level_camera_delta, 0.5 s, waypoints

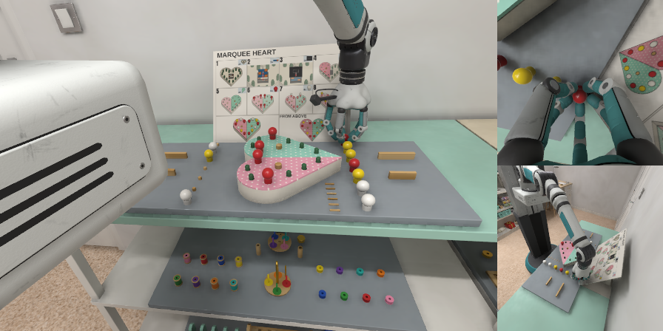R 245 331 673, 0 100 0, 62 0 78, 25, tips 0 -20 147, 20 -7 147, 12 16 147, -12 17 147, -20 -7 147. Base. Camera 1179, -4 52 85, 100 8 0

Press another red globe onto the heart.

R500503500500500500478t500526483i466511474m479471474r521471474l534511474 B500500500
